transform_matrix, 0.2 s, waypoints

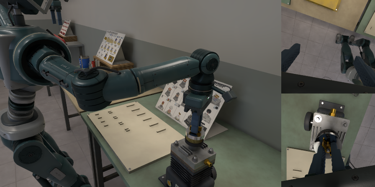R 359 -644 260, 0 -1 -100, -94 -33 0, 13. L 283 395 512, 0 0 -100, 0 -100 0, 110. Base. Camera -95 -960 605, 55 73 -40, 80 -60 0
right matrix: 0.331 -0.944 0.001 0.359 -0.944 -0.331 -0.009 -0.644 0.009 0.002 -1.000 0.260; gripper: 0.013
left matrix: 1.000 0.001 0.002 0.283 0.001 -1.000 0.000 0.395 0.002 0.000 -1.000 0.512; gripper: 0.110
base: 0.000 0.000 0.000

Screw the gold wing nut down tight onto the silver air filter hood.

right matrix: -0.175 -0.985 0.008 0.360 -0.985 0.175 -0.004 -0.643 0.002 -0.009 -1.000 0.260; gripper: 0.000
